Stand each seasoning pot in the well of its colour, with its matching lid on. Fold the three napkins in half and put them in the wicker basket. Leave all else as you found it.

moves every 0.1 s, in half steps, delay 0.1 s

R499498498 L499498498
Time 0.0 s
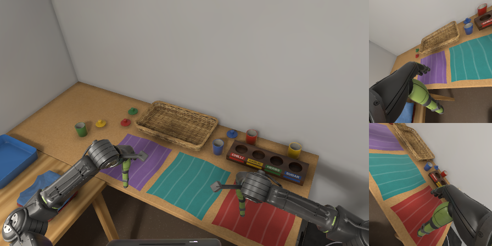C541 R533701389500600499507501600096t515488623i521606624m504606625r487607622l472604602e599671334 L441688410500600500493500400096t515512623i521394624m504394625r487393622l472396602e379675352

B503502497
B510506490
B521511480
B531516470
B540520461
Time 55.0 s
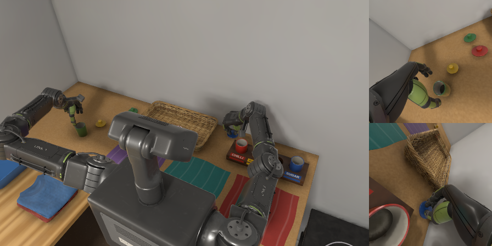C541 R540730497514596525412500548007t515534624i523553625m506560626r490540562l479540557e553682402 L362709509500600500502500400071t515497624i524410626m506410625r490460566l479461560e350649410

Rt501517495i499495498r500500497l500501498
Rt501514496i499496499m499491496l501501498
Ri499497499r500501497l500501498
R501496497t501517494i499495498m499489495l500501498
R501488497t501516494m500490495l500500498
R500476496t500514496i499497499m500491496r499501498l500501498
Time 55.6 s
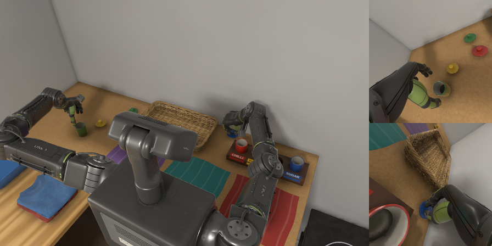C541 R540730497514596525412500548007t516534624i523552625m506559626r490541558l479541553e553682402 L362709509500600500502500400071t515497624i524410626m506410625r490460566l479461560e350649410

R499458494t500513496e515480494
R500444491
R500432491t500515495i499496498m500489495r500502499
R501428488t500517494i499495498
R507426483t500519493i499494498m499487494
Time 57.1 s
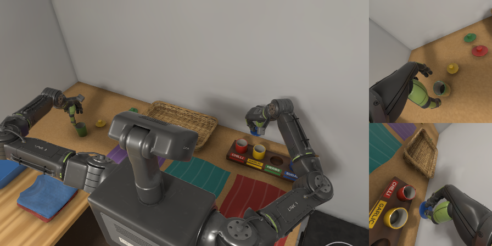C541 R562705473520595522427500568006t516535624i523553625m505560626r490543556l478542551e582678379 L362709509500600500502500400071t515497624i524410626m506410625r490460566l479461560e350649410

R554496449498518501500t498512496
R552496449500518500500
R551498448500516500500e529496444
R551498448501516502500
R552496449501516502500
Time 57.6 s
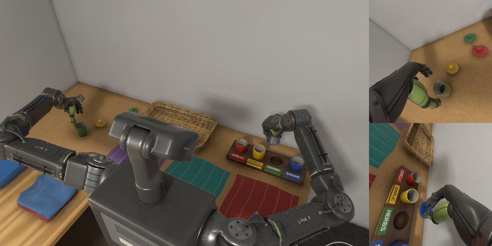C541 R576705459523596518439500579006t515534624i524552624m505560626r490543556l478542551e591679364 L362709509500600500502500400071t515497624i524410626m506410625r490460566l479461560e350649410

R554496449500516500500
R554498449499516498500
R551500448498516501500t497512496i500499500m500489494
R549504451498516501500
R540514461500512500500
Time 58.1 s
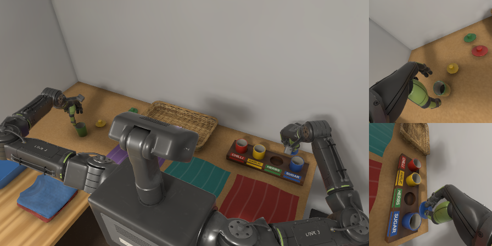C541 R590705445525596514451500587007t515534624i524553625m506560626r490543556l478542551e596679349 L362709509500600500502500400071t515497624i524410626m506410625r490460566l479461560e350649410

R526522473500508500500
R513520486
R506514494
R502506499
hold
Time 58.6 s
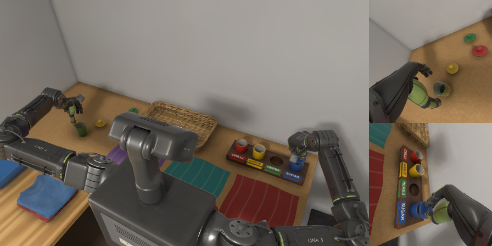C541 R595709440526596513456500590007t515534624i524552625m506560625r490543556l478542551e597680342 L362709508500600500502500400071t515497624i524410626m506410625r490460566l479461560e350649410

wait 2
R501500497
R500502500
R500504500
R500506500
R501506497
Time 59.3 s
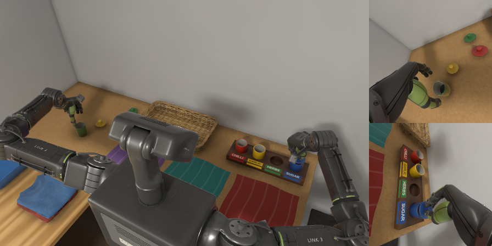C541 R595710441526596513456500590007t515534624i524552625m506560625r490543556l478542551e596680342 L362709509500600500502500400071t515497624i524410626m506410625r490460566l479461560e350649410

R501506497
R501506497
R502504499
R502502499
R501502497
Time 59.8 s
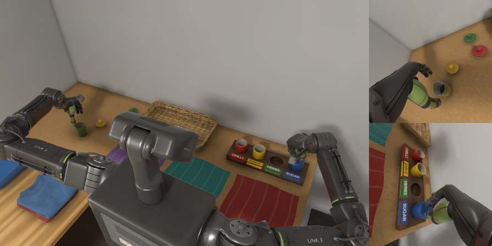C541 R595712441526596513456500590007t515534624i524552625m506560625r490543556l478542551e596681341 L362709509500600500502500400071t515497624i524410626m506410625r490460566l479461560e350649410

R501504497
hold
R501502497
R501504497
R502504499
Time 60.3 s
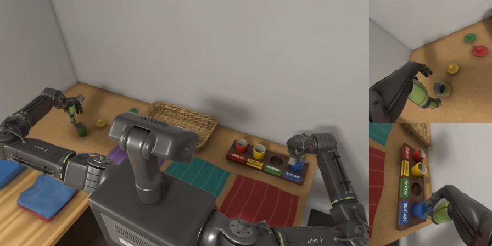C541 R595713441526596513456500590007t515534624i524552625m506560625r490543556l478542551e596681341 L362709509500600500502500400071t515497624i524410626m506410625r490460566l479461560e350649410

R502506499t499515495m500487494
R501508497t499517494i499499499m500486493
R502500499t499519493i499498499m500485492
R502498499500500500500
R502500499
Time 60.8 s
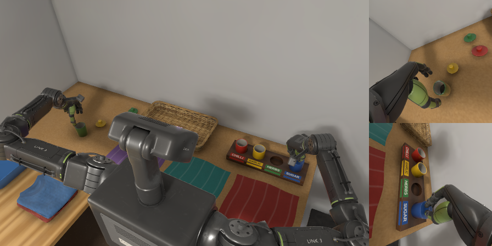C541 R595713441526596513456500590006t514534624i523552624m507560625r490543556l478542551e596682341 L362709508500600500502500400071t515497624i524410626m506410625r490460566l479461560e350649410

Rm498486493
hold
hold
Rt500514495i500501500
R503504496t500512496m499487494
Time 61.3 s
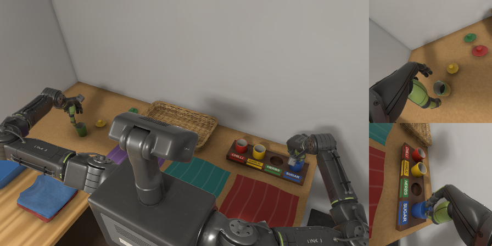C541 R595713441527596513456500590006t514534624i523552624m507560625r490543556l478542551e596682341 L362709508500600500502500400071t515497624i524410626m506410625r490460566l479461560e350649410

R503508496
R501512497t500514496
R501514497t501516495m499486494
Rt501518494i500500501m498485493
R502516499t502519493
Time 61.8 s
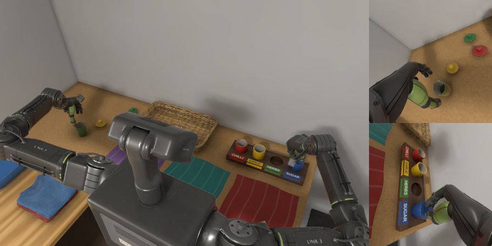C541 R595713441527595514456499590007t514534624i523552624m507560625r490543556l478542551e596682341 L362709508500600500502500400071t515497624i524410626m506410625r490460566l479461560e350649410

hold
R504518498t502520493
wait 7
R504514498
R504510498t501515495m500489494
R504510498t500505499i500501500m500496498
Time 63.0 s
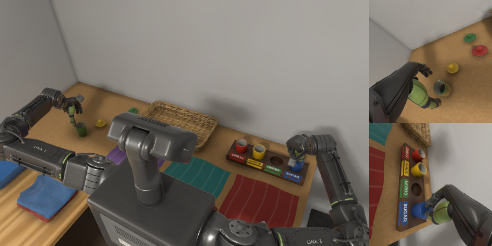C541 R595713441527595514456499590006t514534624i523551624m505559625r490543556l478542551e596682341 L362709508500600500502500400071t515497624i524410626m506410625r490460566l479461560e350649410

Rt500499500m500501500
Rt500497500i500503500m500503500
Rt500495500i500506500m500505500
Rt501489500i502519502m501511500r500498504l500498504
Rt501492500i502523502m501508500l500499503
Rt501496500i501525502m501504500r500498507l501498506
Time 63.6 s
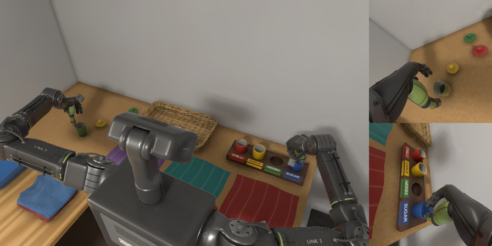C541 R595714441526595514456499590016t514528624i522553623m505565625r490543556l478541551e596682341 L362709508500600500502500400071t515497624i524410626m506410625r490460566l479461560e350649410

Ri500521501m501500500r500500504l500500503
Rt501501500i500515501r500500503l500500503
Ri500499501r500500502l500500502
Rt501506499i500498501m500499500r500499503l501499503
Rt501513498i500492500m500495499r500500501l501499500
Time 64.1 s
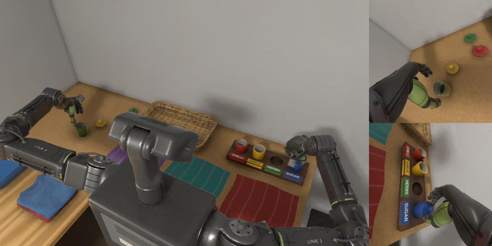C541 R595715441526596513456500590036t515523624i523580625m506569625r490541563l478540557e596682341 L362709509500600500502500400071t515497624i524410626m506410625r490460566l479461560e350649410

Rt502520495i499492499m500492498r500500497l501500498
Rt502521494i499492498m500492497r500500497
Rt502515496i500495499m500496498r500500497l501501497
Rt501510497i500497499m500497499r500500497
Rt501507498i500499500m500499500l500500498
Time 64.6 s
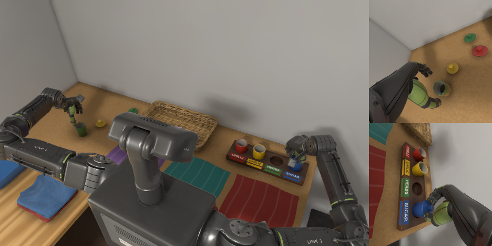C541 R595714441527595513456500590026t515529624i523574625m506566624r490540562l479540556e596682341 L362709508500600500502500400071t515497624i524410626m506410625r490460566l479461560e350649410

R502500499t500505499m500499500l500500498
R502494499t500503499m499500500r500500501l501500500
R502482499t500497500i500498500m500503500r500500502l500499503
R501462497t500491501i501498501m500505501r500501505l500499504
R500448491t500490501i501499501m500506501
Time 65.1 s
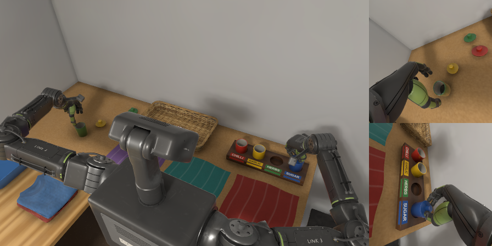C541 R595712441526596513456500590026t515530623i523573625m506568625r490540561l479539556e596681341 L362709509500600500502500400071t515497624i524410626m506410625r490460566l479461560e350649410

R499450476500508504500t500493501
R497462461498516508500t500496500i500501500r500500502l500500502
R497478447498522510500
R497490438499524512500t500498500m500501500
R497496434500526513500i500501500r500499501
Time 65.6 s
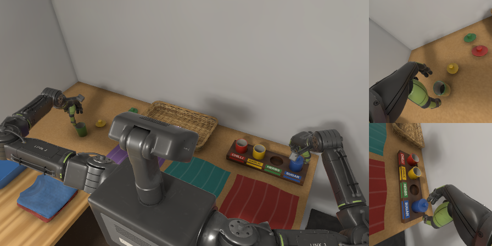C541 R594702431523597509468499595037t515521624i524573626m506573625r490541565l478539559e597677336 L362709509500600500502500400071t515497624i524410626m506410625r490460566l479461560e350649410

R495498435499528514500i500501500m500502500
R495498435498528513500t500499500i500501500
R495498435498526513500t500499500i500501500
R496498437498526513500i500501500
R498498436498528513500t500499500i500502500m500501500
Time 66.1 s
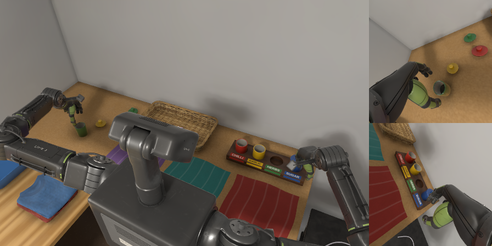C541 R592702414513599504493497600040t515519624i524574626m506575625r490540566l478539559e597674317 L362709508500600500502500400071t515497624i524410626m506410625r490460566l479461560e350649410

R497498434499528512500t500499500i500501500
R496498437499526512500t500498500i500501500
R497498443499524512500t500499500
R497498452498520510500
R499498464498514508500
